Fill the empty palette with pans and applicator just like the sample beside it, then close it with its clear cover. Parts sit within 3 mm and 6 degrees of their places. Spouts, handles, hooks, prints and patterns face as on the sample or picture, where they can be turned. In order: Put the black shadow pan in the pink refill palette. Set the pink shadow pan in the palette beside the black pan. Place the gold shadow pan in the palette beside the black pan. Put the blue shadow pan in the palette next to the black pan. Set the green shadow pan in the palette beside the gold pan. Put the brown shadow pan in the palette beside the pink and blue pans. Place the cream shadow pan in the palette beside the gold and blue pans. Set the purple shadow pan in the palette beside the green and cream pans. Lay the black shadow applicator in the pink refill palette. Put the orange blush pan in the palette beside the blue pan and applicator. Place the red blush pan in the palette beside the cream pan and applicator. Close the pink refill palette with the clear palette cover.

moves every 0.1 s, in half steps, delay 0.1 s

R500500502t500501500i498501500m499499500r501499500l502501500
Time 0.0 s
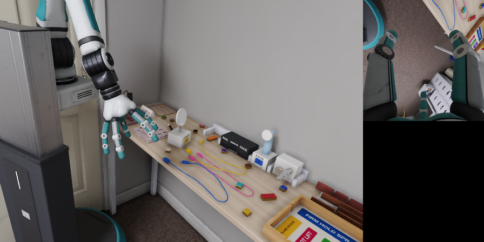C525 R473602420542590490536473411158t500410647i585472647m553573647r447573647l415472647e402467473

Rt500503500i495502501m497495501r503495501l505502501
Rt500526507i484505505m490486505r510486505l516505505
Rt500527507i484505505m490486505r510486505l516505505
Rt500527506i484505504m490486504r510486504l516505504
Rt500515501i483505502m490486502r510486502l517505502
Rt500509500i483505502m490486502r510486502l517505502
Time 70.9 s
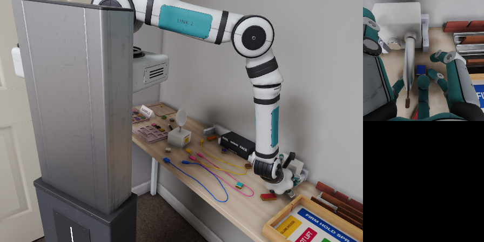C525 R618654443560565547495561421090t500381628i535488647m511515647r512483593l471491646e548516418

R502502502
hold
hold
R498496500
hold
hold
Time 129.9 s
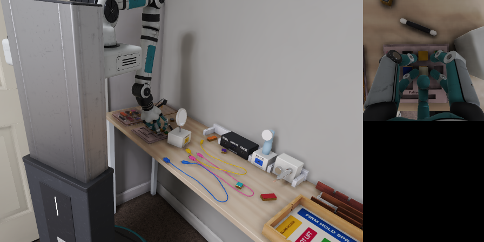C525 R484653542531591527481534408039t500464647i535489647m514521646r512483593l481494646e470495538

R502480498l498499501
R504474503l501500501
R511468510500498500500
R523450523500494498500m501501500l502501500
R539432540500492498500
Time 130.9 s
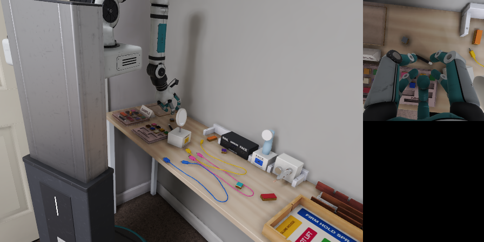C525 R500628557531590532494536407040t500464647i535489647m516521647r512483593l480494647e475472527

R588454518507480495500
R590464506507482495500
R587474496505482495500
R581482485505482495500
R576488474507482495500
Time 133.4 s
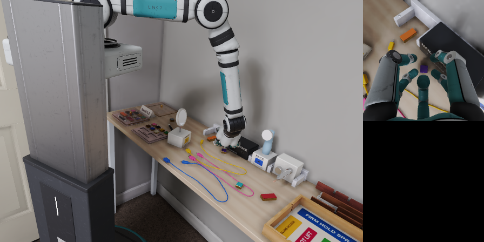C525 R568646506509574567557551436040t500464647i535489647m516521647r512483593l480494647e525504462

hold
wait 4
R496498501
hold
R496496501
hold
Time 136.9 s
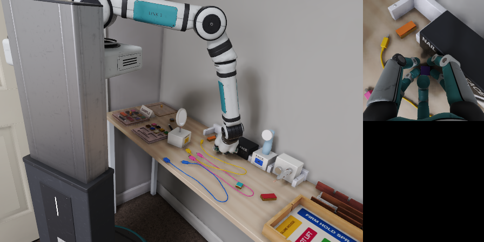C525 R568655508509574566557551436031t500474647i525492647m514519647r512483593l485495647e525513464

Rm499499500
Rm498498500l502501499
Rm497497499l503501498
Rm497497499l504502498
Rm497497498l505502498
hold
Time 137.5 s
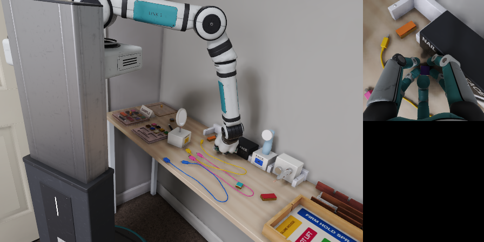C525 R568655508509574566557551436030t500474647i525492647m513518647r512483593l486495647e525513464

Rm497497497l504503498
hold
R496490499m496497497l504504497
R496478501
R492460511
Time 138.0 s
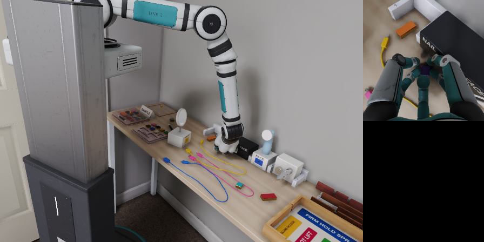C525 R567654508509574566557551436030t500474647i525492647m513518646r512483593l487496647e525513464

R486446526
R478434545498500500500
R471430563498502500500
R466432574498502500500
R463440580498502502500
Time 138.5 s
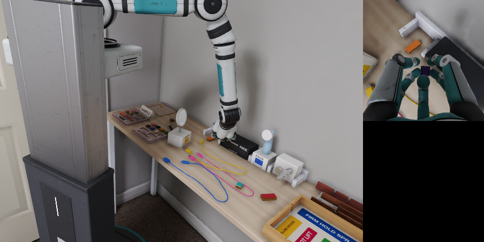C525 R563640517509575566557550435031t500474647i525492647m513518646r512483593l487496646e523497471

R460450585498502502500
R458458587498504500500
R456466587500506500500
R452470584502506500500
R447474579502506500500
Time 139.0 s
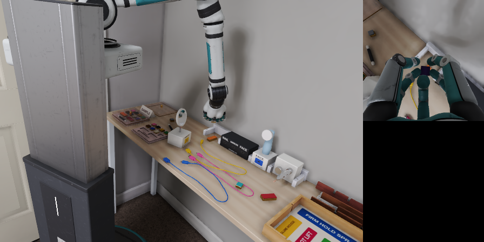C525 R553627540511576564554549431031t500474647i525492647m513518646r512483593l487496646e515483488

R442474573502508500500
R436474566502512500500
R434474557502514498500
R427476548502514498500
R424480538502516500500
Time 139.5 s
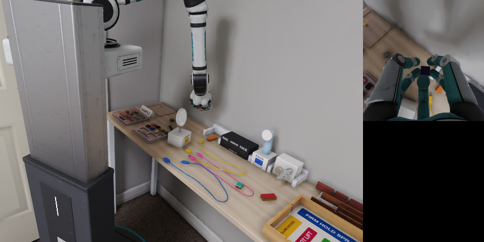C525 R538621560517576563547550427031t500474647i525492647m513518646r512483593l487496646e504476504

R424484526502518500500
R422492511502520500500
R422500497502522500500
R422512483502524500500
R422522467502526500500
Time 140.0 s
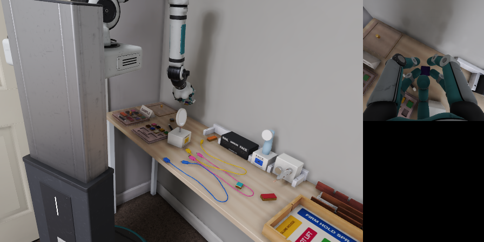C525 R517618565528575560534551421031t500474647i525492647m513518646r512483593l487496646e490471516

R423530455502528500500
R429538444502528500500
R434548434500528500500
R443554432500524500500
R453558431500522498500
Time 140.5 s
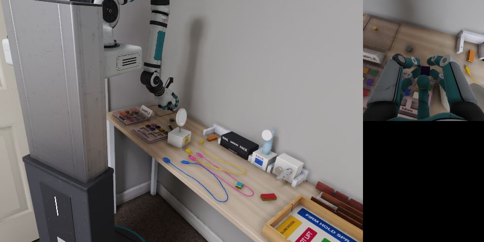C525 R498627553542574552513552416031t500474647i525492647m513518646r512483593l487496646e477480530

R463560434500518500500
R472560442500514500500
R480556455500512500500
R486550468500508500500
R493538479500504500500
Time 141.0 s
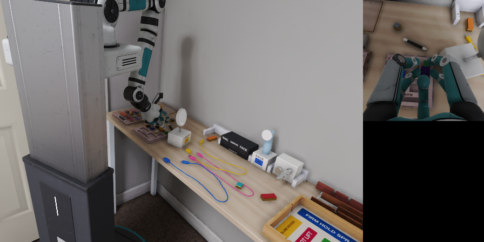C525 R489643537550574545500552415031t500474647i525492647m513518646r512483593l487496646e470501540

R497526490
R501516494
hold
R500500498
hold
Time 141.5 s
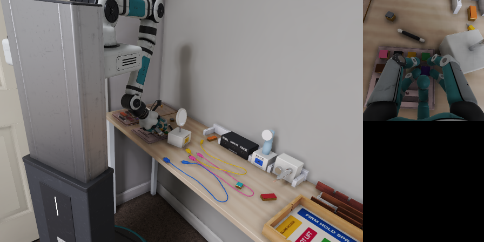C525 R488650535551574544498552415031t500474647i525492647m513518646r512483593l487496646e469509540

hold
hold
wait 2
R503500496
R505500495
hold
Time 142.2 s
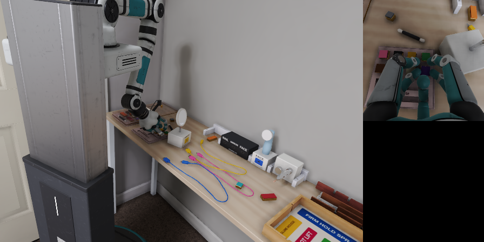C525 R488650535551574544498552415031t500474647i525492647m513518646r512483593l487496646e469509540

hold
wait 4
R500502498
R500504500502498502500
R500504500
R502504498502498502500
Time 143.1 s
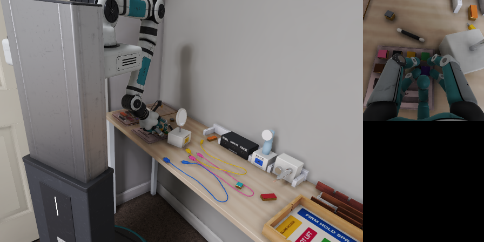C525 R488651535550574545499552415031t500474647i525492647m513518646r512483593l487496646e471510540

R502506498502498500500
R500504498502498500500
R500502498
hold
hold
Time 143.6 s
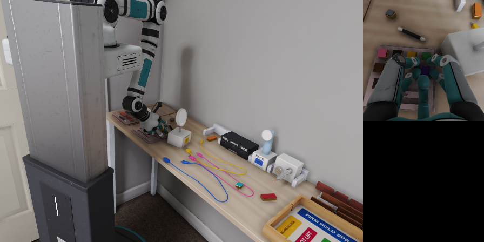C525 R488652535549574546499553415031t500474647i525492647m513518646r512483593l487496646e472511539

hold
Rt500490500i508497499m504506499l496499500
Rl495498500
Ri508497500m504506499l493498500
Ri505498501m504506501l493498501
Rm502503501l494499502
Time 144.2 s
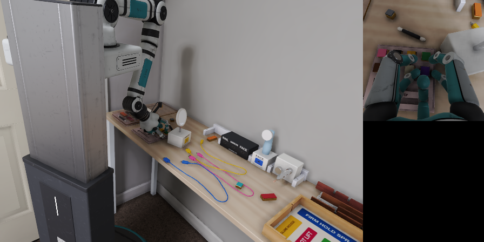C525 R488652535549574546499553415041t500465647i532490646m516523645r512483593l485495645e473511539

Rm501501501l496500503
Ri501500500l502502502
Rl506504500
Rl506505500
R500500498m500499500
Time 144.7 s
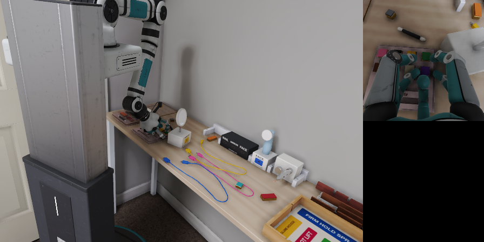C525 R488652535549574546499553415043t500464647i535489647m518526646r512483593l485495647e473511539

Rl500501500
Rl497498499
Rl494496500
R501490496l494496500
R500482498
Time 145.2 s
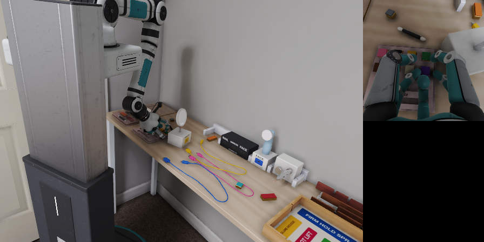C525 R488652535549574546499553415043t500464647i535489647m518525646r512483593l486496646e472511539

R502482502500506502500l499500500
R505488507498514502500l502501500
R508490515495532505500
R513488524495550507500m500500501l502501500
R514486530495560509500
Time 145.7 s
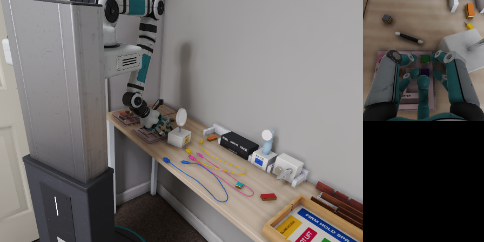C525 R489649536552576539488552415043t500464647i535489647m518525646r512483593l483494646e467505541

R514486532494564511500
R514488532496564514500
R512492530498560512500
R513492526501552510500
R513492524501548510500
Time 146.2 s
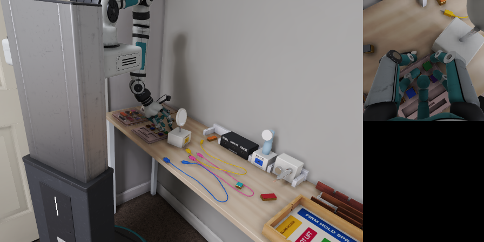C525 R493647544557582505440545434043t500464647i535489647m518525647r512483593l484495646e458493542

R513494522501548510500
R513496520501548510500
R513494520503548508500
R513494520505548509500
R513496522505552509500
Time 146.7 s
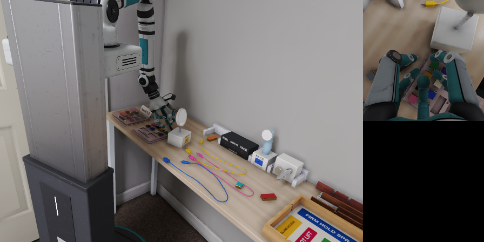C525 R496646550546587483414539468043t500464647i535489647m518525647r512483593l484495646e461491541

R515496524507556509500
R517498527509564511500
R520500529511568512500
R518502529511564508500
R515504522509556505500
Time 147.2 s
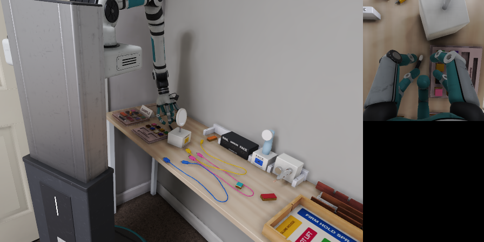C525 R500645557524592469407531521043t500464647i535489647m518525647r512483593l484495646e469494539

R510508516507542505500
R507508509506528503500
R504508503504514501500
R502504500
hold
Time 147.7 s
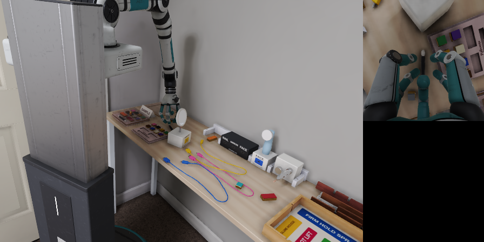C525 R502648561511594469419527553043t500464647i535489647m518525647r512483593l484495646e474498537

R500498498500500500500
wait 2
Rm496494501l502501500
hold
Rm496494501
Rm496494500
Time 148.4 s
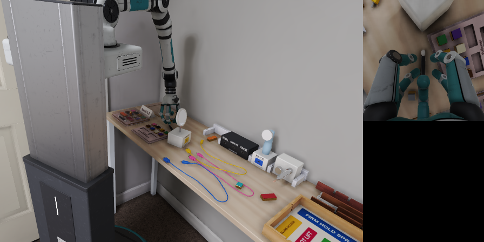C525 R502648562511594469420527553040t500464647i535489647m516522648r512483593l485495647e474499537

Rm495494500
Rm494493499
Rm495494498
hold
Rm499498499
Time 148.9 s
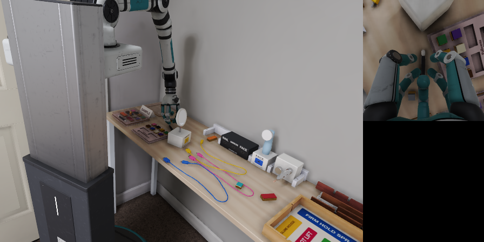C525 R502648562511594469420527553033t500464647i535489647m509513648r512483593l486496646e474499537

hold
hold
R501506496
R501516496
R503522496
R503526496
